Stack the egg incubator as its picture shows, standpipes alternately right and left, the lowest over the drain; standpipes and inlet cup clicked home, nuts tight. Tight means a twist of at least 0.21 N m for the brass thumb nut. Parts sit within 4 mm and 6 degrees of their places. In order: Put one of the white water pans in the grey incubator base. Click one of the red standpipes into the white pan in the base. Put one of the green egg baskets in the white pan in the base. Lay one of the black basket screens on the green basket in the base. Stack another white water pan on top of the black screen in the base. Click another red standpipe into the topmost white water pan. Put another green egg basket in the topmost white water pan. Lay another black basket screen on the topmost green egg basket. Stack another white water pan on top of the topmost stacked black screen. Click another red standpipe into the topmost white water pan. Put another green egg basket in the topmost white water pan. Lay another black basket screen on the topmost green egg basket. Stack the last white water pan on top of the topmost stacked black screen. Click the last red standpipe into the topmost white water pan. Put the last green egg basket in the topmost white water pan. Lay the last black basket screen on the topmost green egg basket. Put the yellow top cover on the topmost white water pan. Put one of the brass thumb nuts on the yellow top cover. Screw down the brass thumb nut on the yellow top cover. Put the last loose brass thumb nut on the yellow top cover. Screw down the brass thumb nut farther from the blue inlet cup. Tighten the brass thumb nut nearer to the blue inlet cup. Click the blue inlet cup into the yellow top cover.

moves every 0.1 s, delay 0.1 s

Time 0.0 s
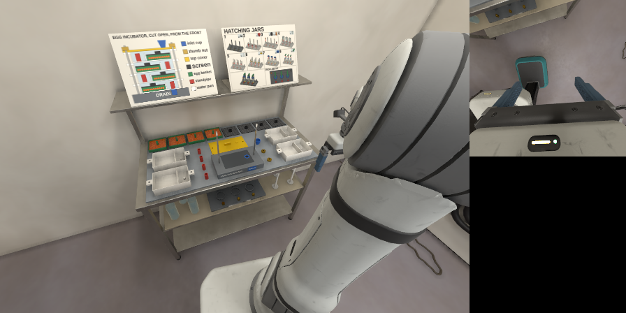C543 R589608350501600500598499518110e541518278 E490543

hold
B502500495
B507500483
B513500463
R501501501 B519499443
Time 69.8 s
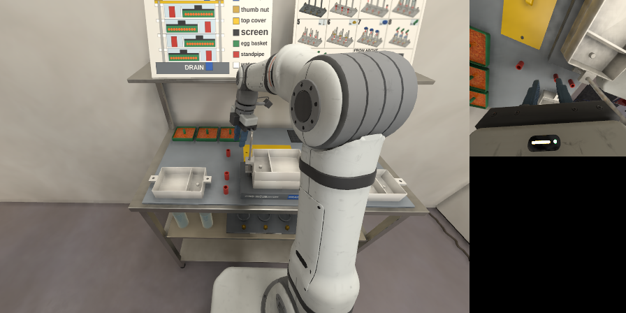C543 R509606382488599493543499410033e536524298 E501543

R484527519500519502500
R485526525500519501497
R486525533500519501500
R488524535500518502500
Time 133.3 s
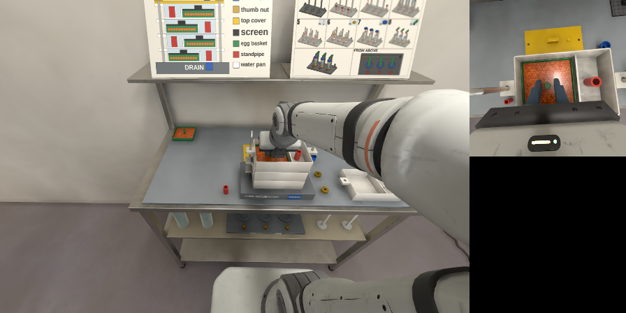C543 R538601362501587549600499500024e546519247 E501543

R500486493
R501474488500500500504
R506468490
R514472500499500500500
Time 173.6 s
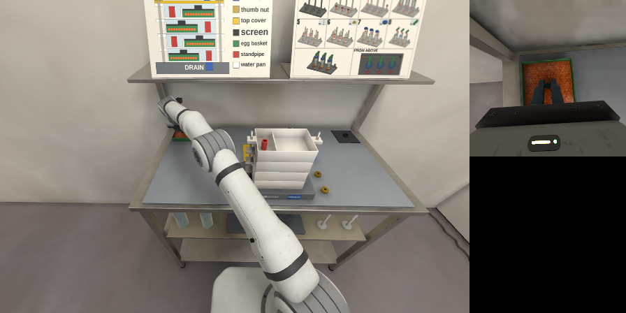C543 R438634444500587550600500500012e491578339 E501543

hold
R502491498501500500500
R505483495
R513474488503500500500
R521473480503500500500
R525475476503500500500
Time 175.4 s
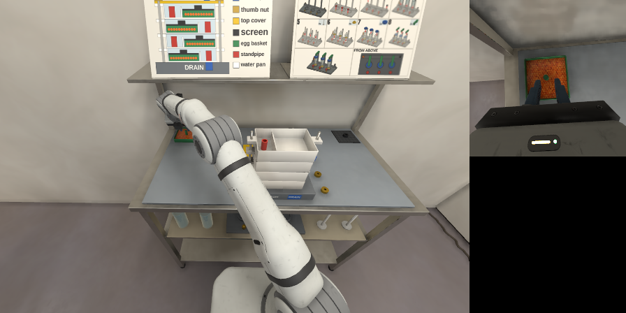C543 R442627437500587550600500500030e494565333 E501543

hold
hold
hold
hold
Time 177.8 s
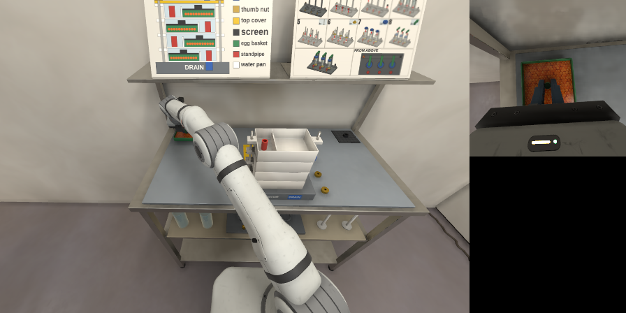C543 R442630441500586551600500499012e494568335 E501543

R520477483503500500500
R520480482502500500500
R514488489
hold
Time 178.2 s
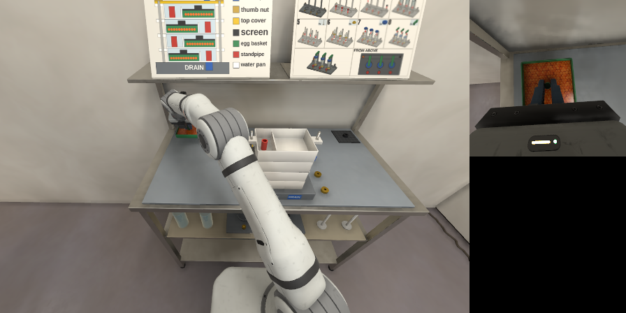C543 R449622435500584554600500500012e500554328 E501543

hold
hold
R513489489502500500500
R527480478503500500500
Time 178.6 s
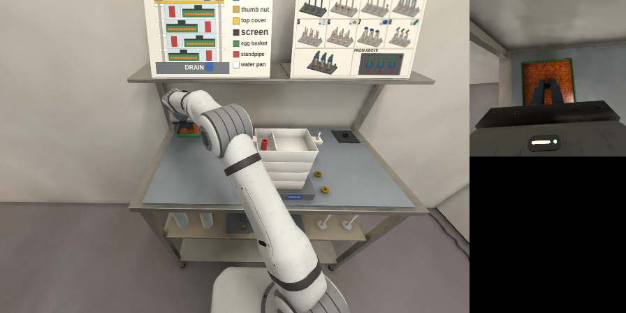C543 R450621435500584554600500500012e501552326 E501543

R539471470503500500500
R541471470502500500500
R542472473
R543469474501501499500
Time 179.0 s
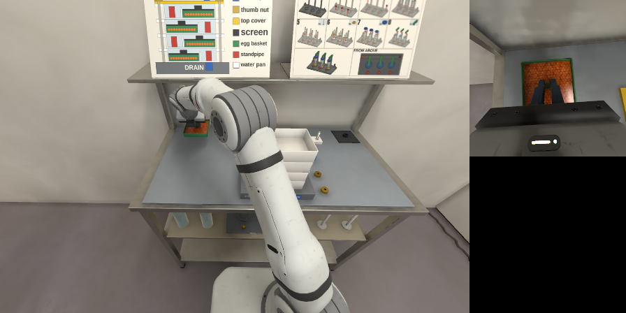C543 R465611423500582557600500500012e514536312 E501543

R543468476
R542468477500500500500
R543468478
R543467477499500500500
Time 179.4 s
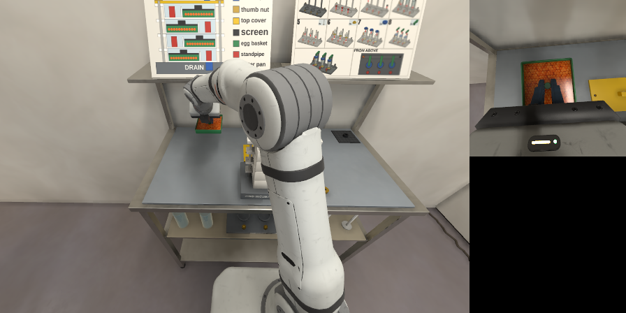C543 R482599414500581558600500500012e525526299 E501543

R541467476
R541467475498500499500
R541468474498500499500
R540469473498500500500
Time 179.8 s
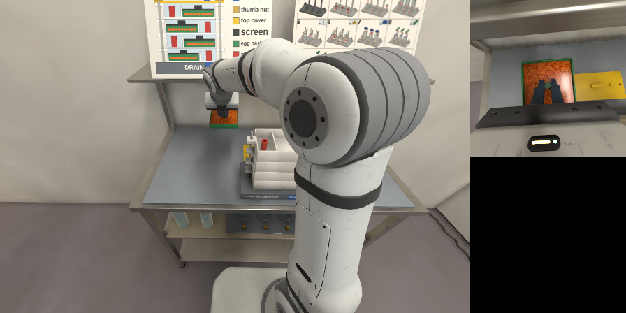C543 R499586404500582557600499500012e535520285 E501543

R540471471498500500500
R541472470497500500500
R542475469
R542477468497501499500
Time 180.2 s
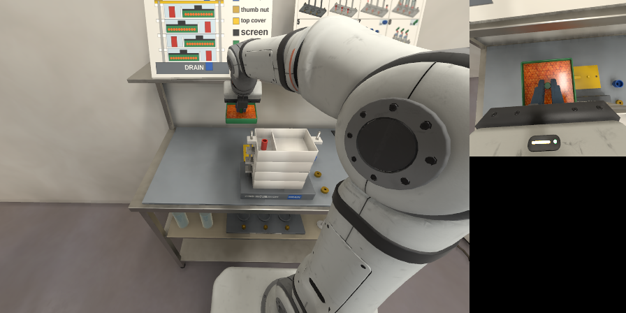C543 R516574392500584554600500500012e542517270 E501543

R543482466
R544487465497500500500
R545494464
R544500464498500500500
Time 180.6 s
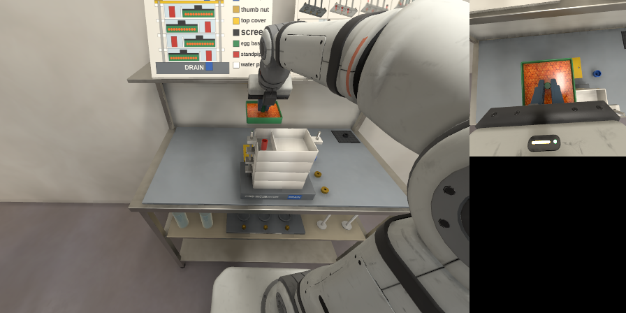C543 R534568378500586552600500500012e545518254 E501543

R542509465498501499500
R539516468
R529521477
R517522486499500500500
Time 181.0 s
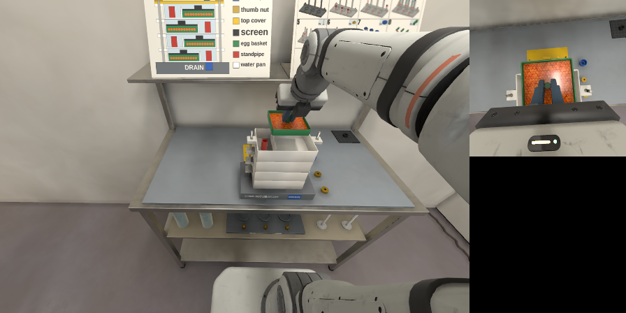C543 R550572364501587550600499500012e542520242 E501543

R507516495
R503507498
hold
R500500500
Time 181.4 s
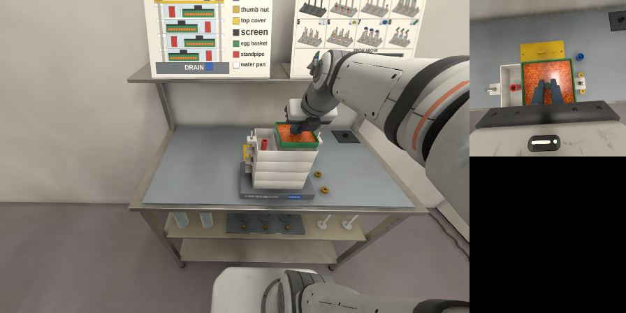C543 R553578362501587549600499500012e541520241 E501543

hold
hold
hold
R500501500
R500504501499500500500
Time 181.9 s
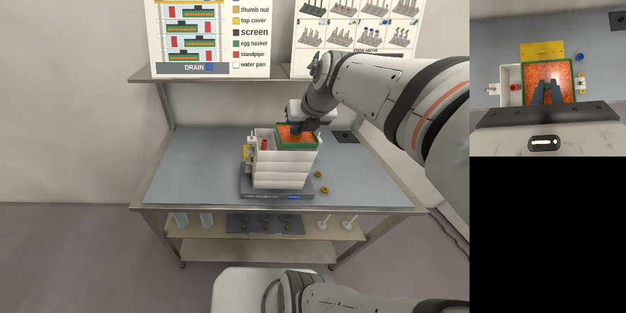C543 R553578362501587549600499500012e541520242 E501543

R500507501
R500509501
R500511500
R500513500
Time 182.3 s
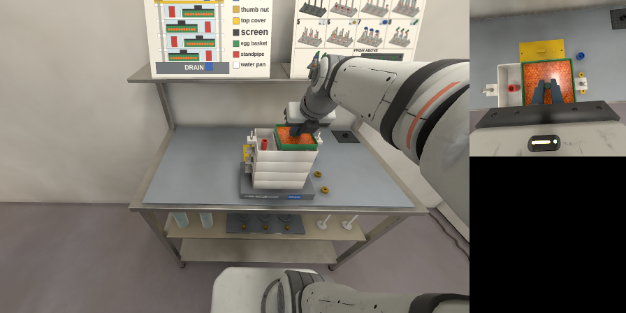C543 R553581362501587548600499500012e542519243 E501543

R501514500
R501515499
R500514499
R500513500
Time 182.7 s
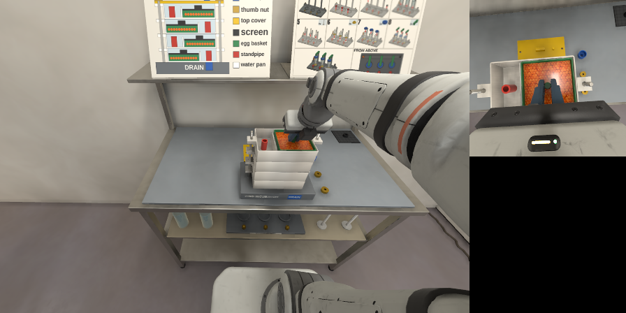C543 R553587362501587549600499500012e542519244 E501543

R500508500
hold
R500500499
hold
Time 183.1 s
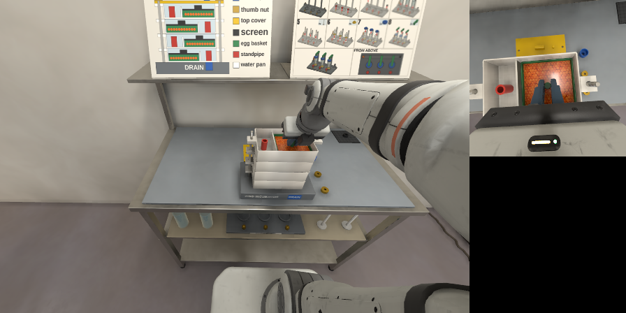C543 R553590362501587549600499500012e542519244 E501543

hold
R500500500500500500514
R500500500500500500512
hold
hold
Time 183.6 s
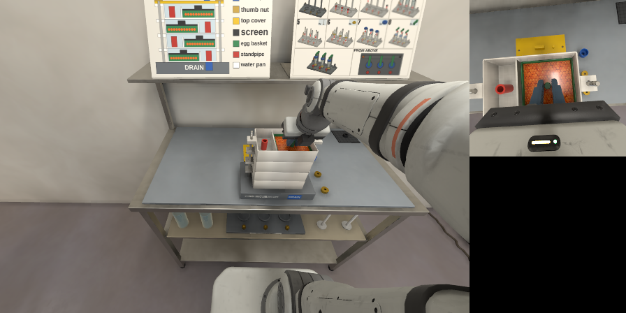C543 R553590362501587549600499500020e542519244 E501543

hold
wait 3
R500487493
R500475488500500500504
R505467489
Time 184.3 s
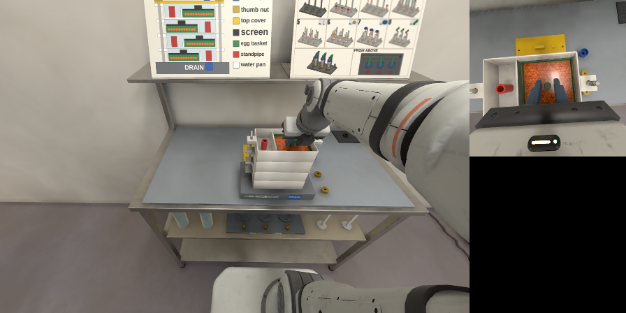C543 R553587361501587549600499500024e541520240 E501543

R512469497501500500500
R524471507502500500500
R534473515502500500500
R543482524503500500500
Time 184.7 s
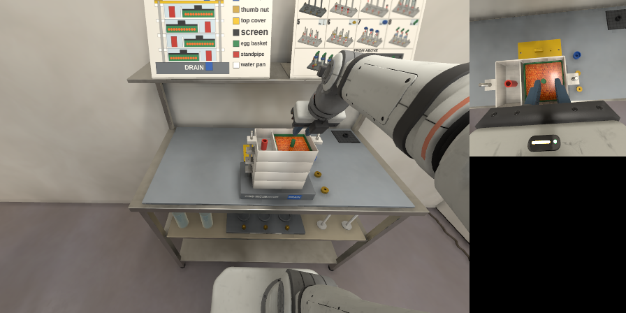C543 R560574360501586551600499500028e539520242 E501543

R546494530503500500504
R546505531503500500500
R545512532503501500500
R544518533
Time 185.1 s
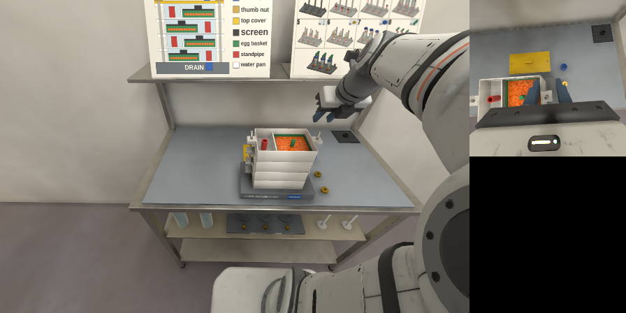C543 R578573372500585553600500501032e542517258 E501543

R542522532502501499505
R541524532503500499500
R540525531
R539526532502500500500
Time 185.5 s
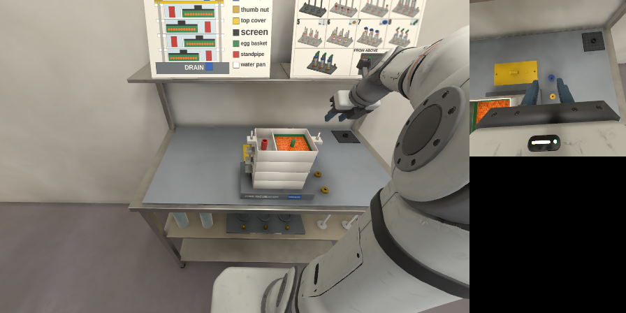C543 R595581385500583556600500500037e551518275 E501543

R538527531502501500504
R538528531
R538528530
R539528531
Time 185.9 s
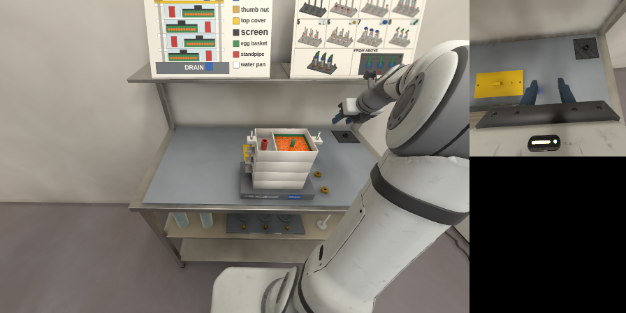C543 R608591396500582557600500500041e559521287 E501543

R539528531
R538528530
R538527530500500500504
R539526530
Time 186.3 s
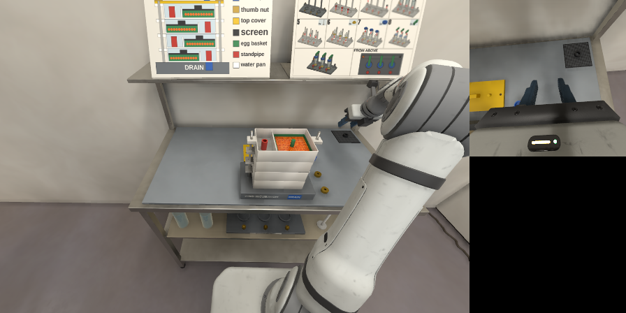C543 R626603410500582557600500500041e575532306 E501543

R540526530499501500500
R540526529498501499497
R538526530498500499500
R535529531497500500500
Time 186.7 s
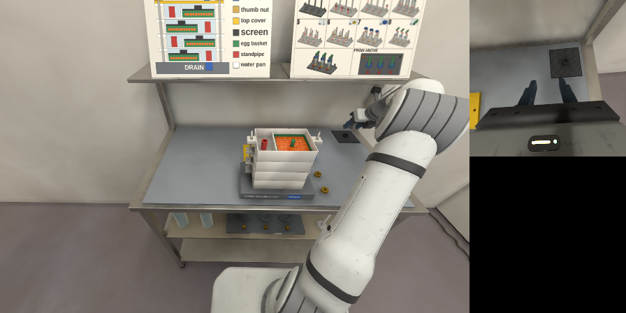C543 R642614422500584555600500500044e588548320 E501543

R531533531497501500500
R521534528497500500500
R511530522498500500500
R505519513
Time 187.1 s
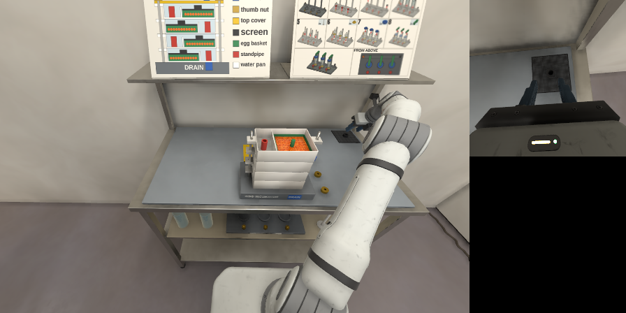C543 R653627434500586551600500500042e597568332 E501543

R502508506500500499500
R501501502500500499500
hold
hold
